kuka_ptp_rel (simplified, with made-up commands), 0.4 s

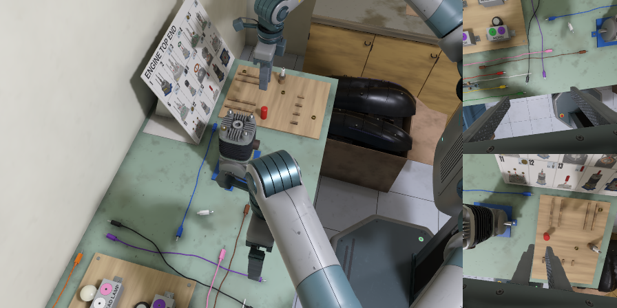R joints 118 29 -116 95 -66 77 59, 628 -158 1014, 0 1 -100, -3 -100 -1, 24. L joints 116 63 -92 111 -71 105 -129, 505 376 1100, 0 0 -100, 1 -100 0, 128. Torso joints 650. Base. Camera 466 737 1924, 16 -55 -82, -96 -29 0

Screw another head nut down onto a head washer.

R: PTP_REL {A1 -4.16, A2 7.48, A3 0.76, A4 4.94, A5 -6.24, A6 -0.46, A7 -33.61}
L: PTP_REL {A1 -0.05, A2 0.05, A3 -0.02, A4 0.03, A5 -0.05, A6 -0.05, A7 -0.03}
